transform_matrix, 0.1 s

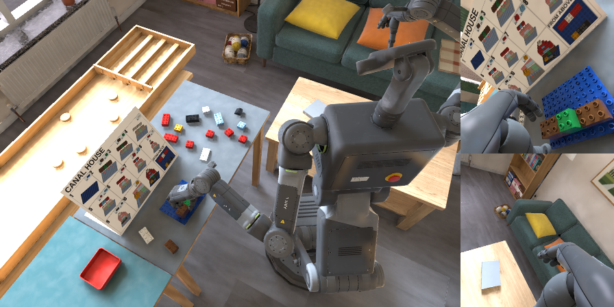R 452 -183 422, 0 0 -100, 100 0 0, 96, tips 15 -12 123, 21 106 124, 4 106 125, -13 107 122, -28 104 102. L -26 619 79, -27 10 -96, -35 -94 0, 44, tips 14 -17 124, 23 -76 125, 6 -76 125, -10 -41 60, -22 -39 55. Base. Camera -509 416 1207, 53 1 -85, -5 -100 -4
right matrix: 0.000 1.000 0.002 0.452 1.000 0.000 0.003 -0.183 0.003 0.002 -1.000 0.422; gripper: 0.096; thumb: 0.015 -0.012 0.123; index: 0.021 0.106 0.124; middle: 0.004 0.106 0.125; ring: -0.013 0.107 0.122; little: -0.028 0.104 0.102
left matrix: 0.899 -0.346 -0.268 -0.026 -0.331 -0.938 0.101 0.619 -0.286 -0.003 -0.958 0.079; gripper: 0.044; thumb: 0.014 -0.017 0.124; index: 0.023 -0.076 0.125; middle: 0.006 -0.076 0.125; ring: -0.010 -0.041 0.060; little: -0.022 -0.039 0.055
base: 0.000 0.000 0.000

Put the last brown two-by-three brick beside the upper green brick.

left matrix: 0.971 -0.090 -0.222 -0.056 -0.088 -0.996 0.020 0.631 -0.223 0.000 -0.975 0.081; ring: -0.010 -0.039 0.063; little: -0.022 -0.039 0.056
